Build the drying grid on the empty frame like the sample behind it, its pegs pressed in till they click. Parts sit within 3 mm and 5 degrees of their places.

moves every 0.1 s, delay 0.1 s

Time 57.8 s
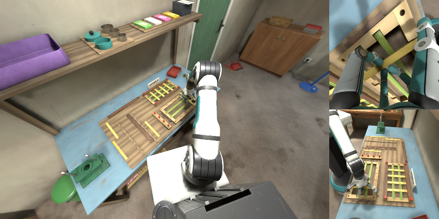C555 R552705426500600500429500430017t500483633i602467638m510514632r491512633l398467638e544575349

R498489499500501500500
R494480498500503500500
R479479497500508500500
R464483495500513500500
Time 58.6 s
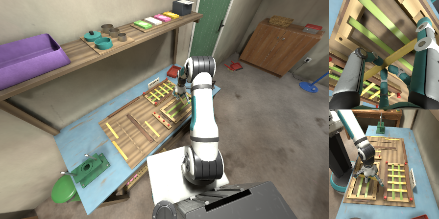C555 R530696423501600500412501453017t500483633i602467638m510514632r491512633l398467638e535567346

R449497494500520500500
R449498494500520500500
R449499494500519501500
R449500494500519501500
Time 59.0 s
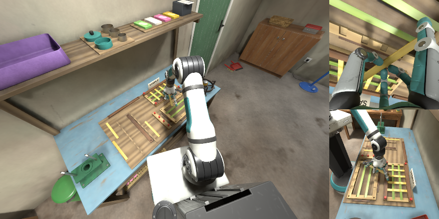C555 R508695421501600500402501480017t500483633i602467638m510514632r491512633l398467638e524567344

R449501494500520501500
R449501493500520501500
R449501494500520501500m499498499r500500499
R450502494500519500500
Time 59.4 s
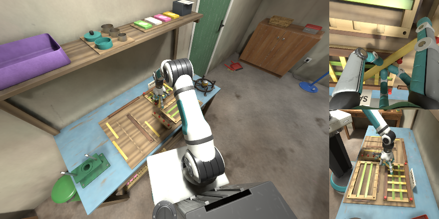C555 R486696419500600500400500509017t500483633i602467638m510514632r491512633l398467638e513569343

R450503494500519500500
R449504494500520501500
R449504494500520501500
R450505494500519501500
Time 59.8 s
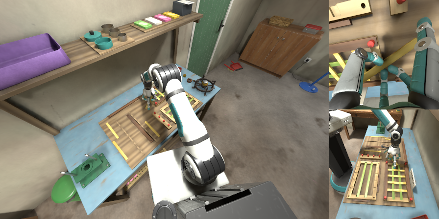C555 R464698417500600500407500537017t500483633i602467638m510514633r491513632l398467638e503575342

R450506494500519501500
R451508494500519501500
R453510494500519500500
R457512494501517500500
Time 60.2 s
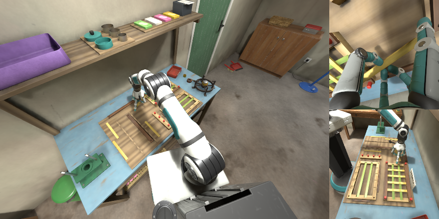C555 R443701414500600500421501561017t500483633i602467638m510514633r491513632l398467638e492585341

R468517495501512501500
R480522497500508501500
R492522499500504501500
R499517499
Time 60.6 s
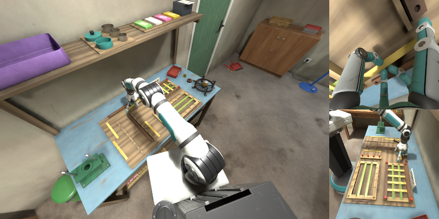C555 R430709413501600500433501574017t500483633i602467638m510514633r491513632l398467638e485598340

R501509499
R501504499
Rt500500499m500501500
Rt500499500r500501500
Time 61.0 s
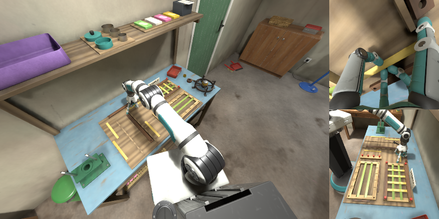C555 R430713413500600500433500574016t500484632i602467638m510513632r491513632l398467638e484603341

Rm501502500r499501500
Rt500498500
Rm501502500r499502500
Rt500496500m502503500r498503500
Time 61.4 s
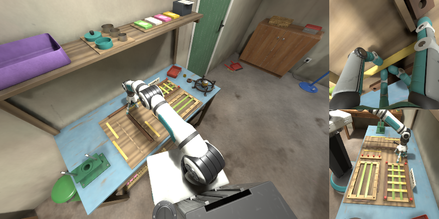C555 R430713413500600500433500574019t500482632i602467638m510515632r490514632l398467637e484603341

Rt500494500i504499497m504505500r496506500l497499498
Rt500494500i505499496l495498496
Ri509497492l494498495
Ri508498493m502503501l491497493
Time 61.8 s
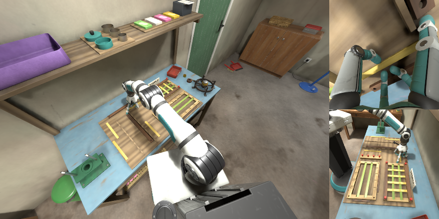C555 R430713413500600500433500574031t500476632i606466635m513518631r486519632l395466635e484603341

Rl494498495
Ri503499498m502503502r499501501
R501496500
R501491500m502503502
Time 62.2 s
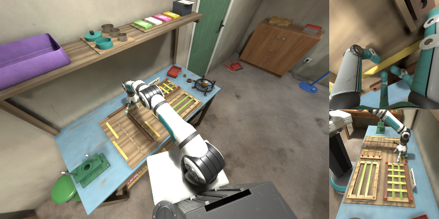C555 R430713413500600500433500574033t500475632i613463629m514519632r486520633l390464632e484602341

R501487499m501501501
R502485499m500499500l498499498
R502484499
R502485499m499499499
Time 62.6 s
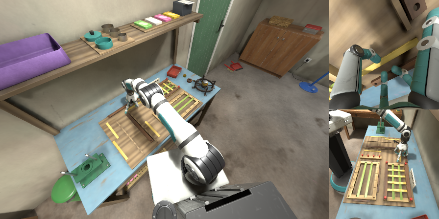C555 R430709413500600500433500574035t500475632i613463629m515521633r485520633l391465633e485599340

R501490499l496499496
hold
hold
Rl498499498
hold
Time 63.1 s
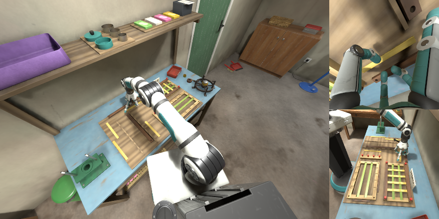C555 R430706413500600500433500574034t500475632i613463629m515520632r485520633l391464633e485597340

hold
R502498499l496499496
R503498499
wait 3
R502500500r500499499
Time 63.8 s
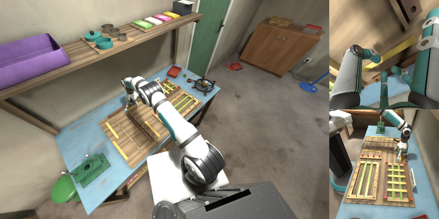C555 R430705413500600500433500574034t500475632i613463629m515520632r485520633l391465633e485596340

R503501501t500502499i498500501m499498499r501498498l498499498
Rt500501500i500500499m499499500r501499500l496499496
Ri500500499r501499500
Rt500501500i498501502m499499500r501499500l498500498
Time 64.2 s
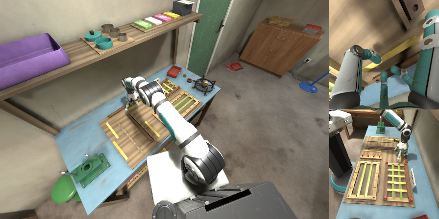C555 R431706413500600500433500574032t500476632i611464630m514519632r486519632l391465633e485597340

Rt500501500i501500499r500499500l496499496
R501499500i501500500r501499500l496499496
R501504500i502499499r500500501l495498495
R501511499l496498496
R501515499
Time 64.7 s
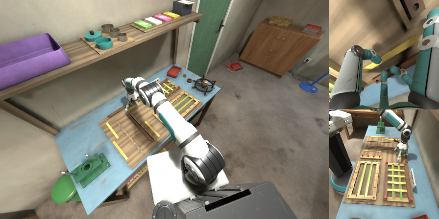C555 R431707414500600500433500574030t500477632i613463629m513518632r487518633l391465633e485598340

R501515499
R501512499i501500499l496499496
R501509499
R501504499
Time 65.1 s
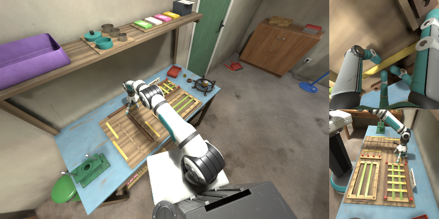C555 R431714413500600500433500574030t500477632i612464630m513518632r486519633l391464632e485603341

Rm501502501
Rm501502502
Rt500501501m500501502r502499500l497499497
Rt500505501m498498502r503496500
R502501499t500505500m497498501r503496500
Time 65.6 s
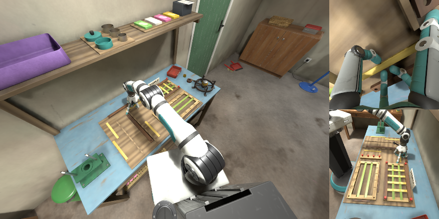C555 R430714414499600500432499574027t500477633i611464631m513516632r487517633l390464632e485603341

Rt500505500m497497501r503496500
Rt500505500m497496500r503496500
Rt500505500m497496500r503496500
Rt500499500m499500500r502498500
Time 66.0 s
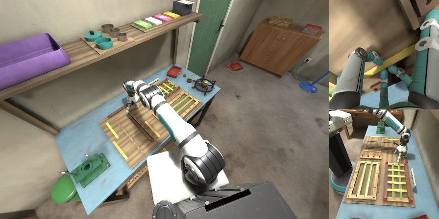C555 R430714414500600500433499574017t500483633i611464631m510513633r490513633l390464632e485603341

Rt500502498i501500499m498498498r501498498l498499498
R502501498i498500501l500500499
R502497498t500503498i497501502m499497498r501498498l501500501
R502492498i498501502l501501501
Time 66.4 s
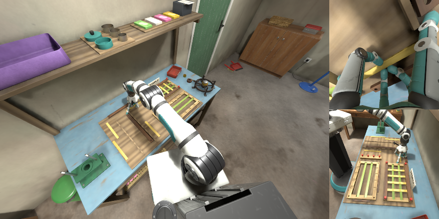C555 R431714414500600500433500574017t500483633i608465633m509513633r491513633l392465633e485603341

R502487499l501500501
R501484500i501500499
R501484500
R501487499
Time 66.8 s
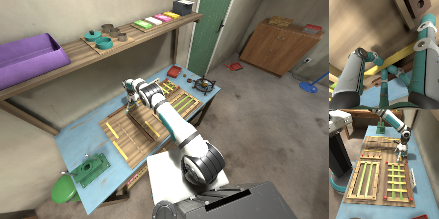C555 R431709414500600500433500574016t500483632i606466635m509513633r491513633l393465634e485600341

R501491499i498500501
Ri497501502
Ri496501503
hold
R503498499
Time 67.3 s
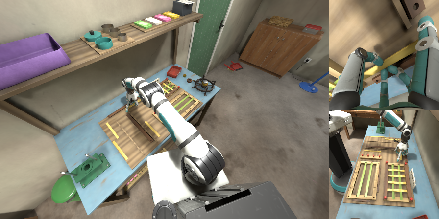C555 R431707414500600500433500574016t500483632i603467637m509513633r491513633l393465635e485598340

R510493499500497500500
R518487499500493500500
R531484500500488500500
R543486500500483500500
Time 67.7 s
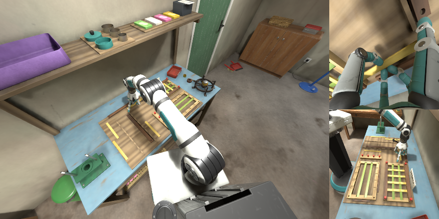C555 R436704414500600500428500569016t500483632i602467638m509513633r491513633l393465635e487593340

R553487501500478500500
R559488501499476499500
R562490500499475499500
R562493500500474500500
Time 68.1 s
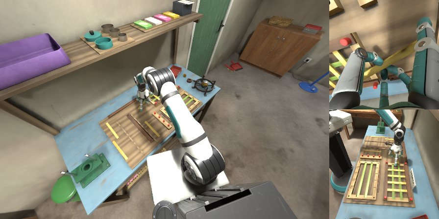C555 R458699414500600500410500543016t500483632i602467638m509513633r491513633l393465635e497579341

R562494500500474500500
R563495500500474499500
R563496501500474499500
R562498501499474499500
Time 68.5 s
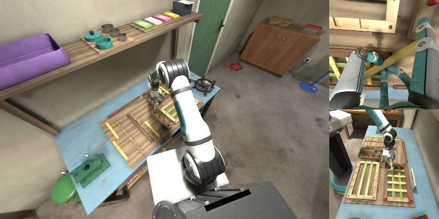C555 R484697415500600500400500506016t500483632i602467638m509513633r491513633l393465635e509569341

R562499501499474500500
R562501500500474500500
R562501500500475499500
R560503500500475499500
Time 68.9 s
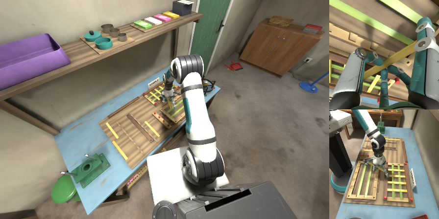C555 R510697415500600499405500468016t500483632i602467638m509513633r491513633l393465635e522565342

R556505500500477500500
R550507500500479500500
R541508500500483499500t500502499m500497498r500497498
R532509500500487499500
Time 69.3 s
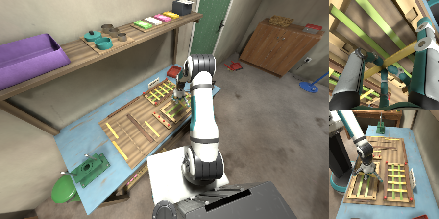C555 R532700416500600499420500439016t500483633i602467638m509513633r491513633l393465635e533565344

R522511499500491500500
R513511499500494500500
R505508499
hold
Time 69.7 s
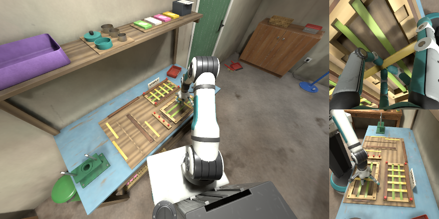C555 R540705416500600499429499430016t500483633i602467638m509513633r491513632l393465635e538568346

hold
hold
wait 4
R499504498
R498508496501500501500
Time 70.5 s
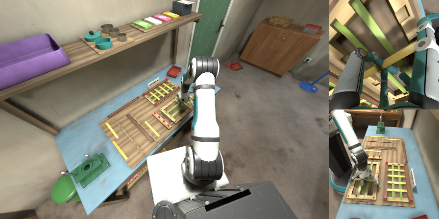C555 R540705416501600499428500430016t500483633i602467638m509513633r491513632l393465635e538568346

R498509496
R500506498
R500504500
R499503501
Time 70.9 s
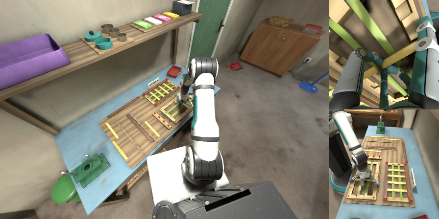C555 R540708415500600500428500430016t500483633i603467637m509513633r491513632l393465635e538570347

R501503501
R503503501
hold
R501502499i498499501m500498500r500498500
